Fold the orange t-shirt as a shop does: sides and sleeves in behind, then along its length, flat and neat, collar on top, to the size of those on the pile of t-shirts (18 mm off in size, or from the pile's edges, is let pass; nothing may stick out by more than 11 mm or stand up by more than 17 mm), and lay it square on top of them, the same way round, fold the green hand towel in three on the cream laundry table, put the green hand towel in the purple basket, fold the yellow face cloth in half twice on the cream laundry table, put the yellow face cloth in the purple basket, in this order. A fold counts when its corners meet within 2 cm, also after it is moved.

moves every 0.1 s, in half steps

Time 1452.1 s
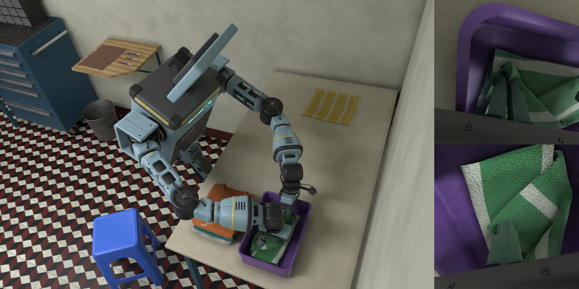C545 R513831431505599509410500543000e435764436 L531835460492595469456469416005e522765550

hold
R502510502494500503500
R503518504491500506500
R502522502492500503500
R502520500
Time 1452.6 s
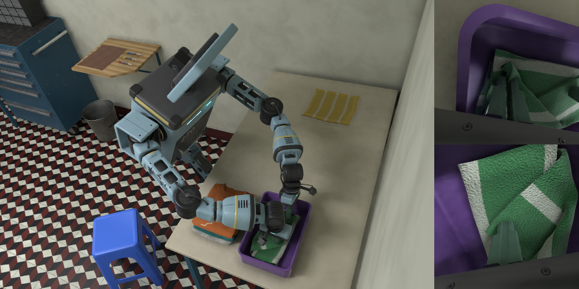C545 R514835431503600505410500543000e437765437 L531835460492595469456469416005e522765550

R500514500
R500504498500502500500
R499502492500506500500
R500502486500510502500
R499502484500514502500
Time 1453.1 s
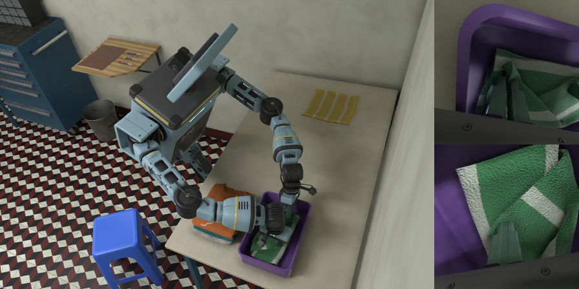C545 R514836430502600505412500548000e437766438 L531835460492595469456469416005e522765550

R499500482500514500500
R497500482500514500500
R497502482500514500500
R497502482500512502500
R497502482500512502500
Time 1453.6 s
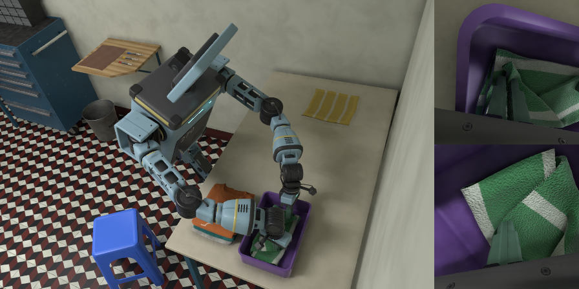C545 R513836425502600505419499559000e437766438 L531835460492595469456469416005e522765550

R499502484500512500500
R497502484500514500500
R497502484500514500500
R497500484500512500500
R497500484500512502500
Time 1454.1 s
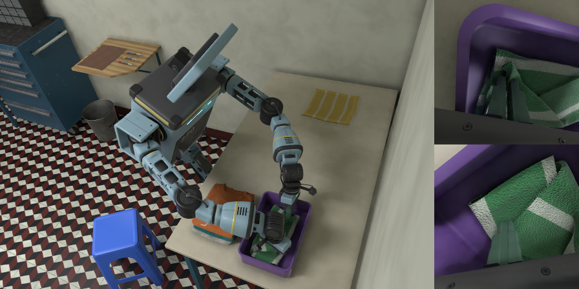C545 R512836421503600505427499569000e437766438 L531835460492595469456469416005e522765550

R495500485500512502500
R499502492
hold
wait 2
R500500500
R500498500
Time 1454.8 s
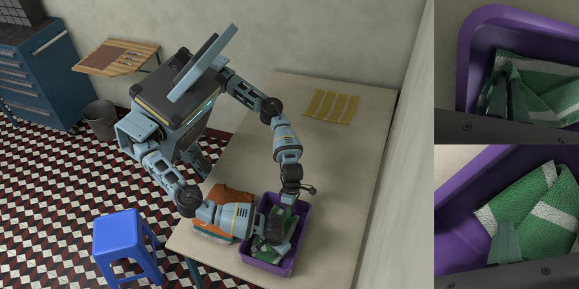C545 R512836419502600505430498571000e438766438 L531835460492595469456469416005e522765550

R500488500500496500500
R502476502500492500500
R505476517500484498500
R508486537498476498500
R507498545498474500500
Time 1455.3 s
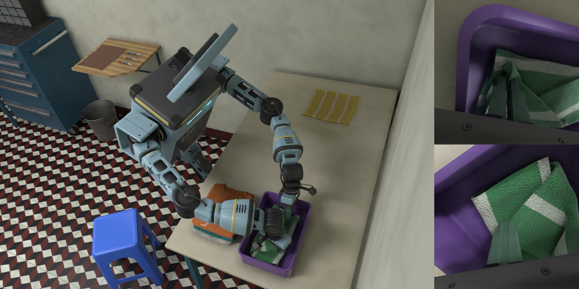C545 R513832423502600504422499563000e437763437 L531835460492595469456469416005e522765550

R509508543500478500500
R507518527500484500500
R504524512500488500500
R502522502
R500516500
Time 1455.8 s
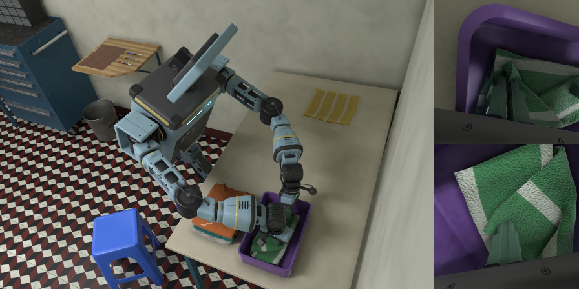C545 R514836430502600504414499551000e438766438 L531835460492595469456469416005e522765550

R500508500
hold
R499504496500504500500
R498504490502508500500
R498504486502510500500
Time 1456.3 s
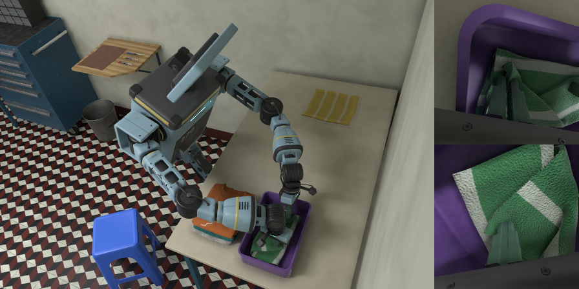C545 R514836429502600505415499553000e438766438 L531835460493595469456469416005e522765550

R497504484500512500500
R495504485498512502500
R495504483498510502500
R495504483500510500500
R495504485500512500500
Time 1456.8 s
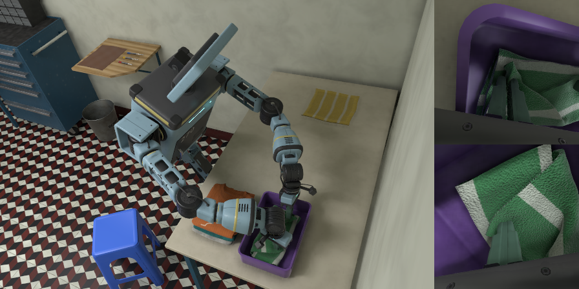C545 R514836426503600505421499561000e438766438 L531835460492595469456469416005e522765550

R495504485500512502500
R495504485500510502500
R495504485498510500500
R495504485498510500500
R493504483500510502500
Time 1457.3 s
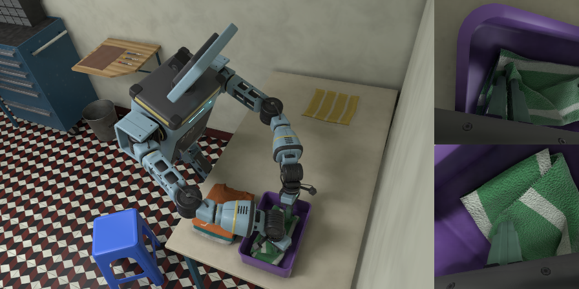C545 R513836423503600505427499568000e437766438 L531835460492595469456469416005e522765550

R493504483500510502500
hold
hold
hold
L500508500
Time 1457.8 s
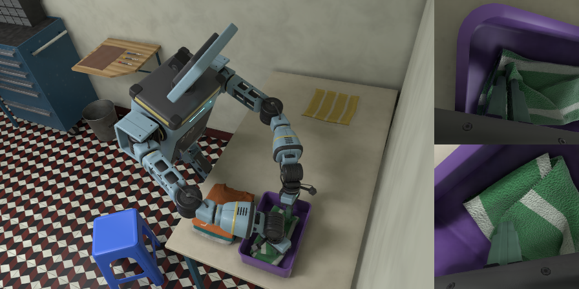C545 R512836422503600505430498571000e438766438 L531835460492595469456469416005e522765550

R497502494 L500510500
hold
hold
R497504492498506500500
R496504487500508502500
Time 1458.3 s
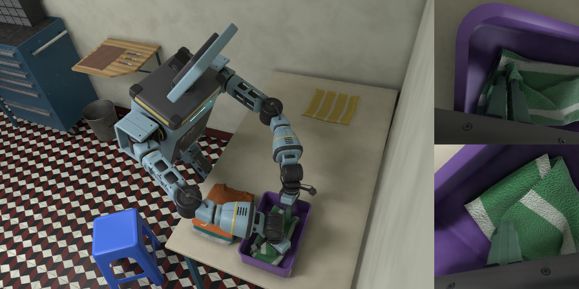C545 R512836421503600505431499573000e437766438 L531835460492595469456469416005e521766550

R495504485500508502500
R496502487500510500500
R495502485498510500500
R495504485498508502500
R496504487500508502500
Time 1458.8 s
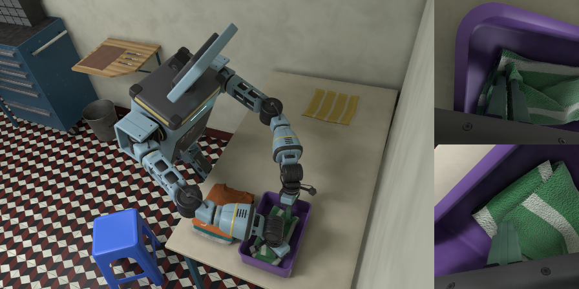C545 R511836418502600505437498578000e438766438 L531835460493595469456469416005e521766550

R496502487500510500500
R495502485500510500500
R496502487500508500500
hold
hold
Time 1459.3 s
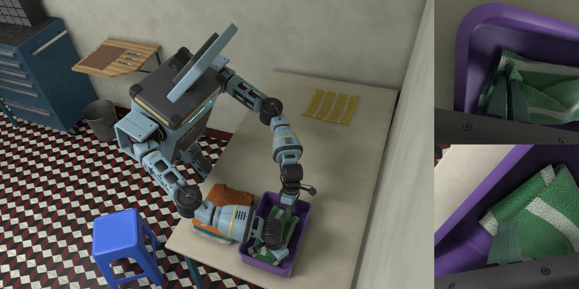C545 R511836415503600505442498582000e438766438 L531835460493595469456469416005e521766550

hold
R500492498
R500482498500502502510
R500480500498512502507
R501484504496522503510
R499488504496528503500
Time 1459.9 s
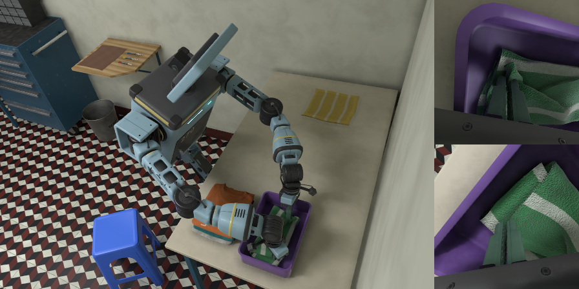C545 R510833415502600503449498586008e437764437 L531835460492595469456469416005e521766550

R499490506498528502507
R499492504498528502500
R499494504498528502505e499488496
R499496504496528503500
R499498506498528502506
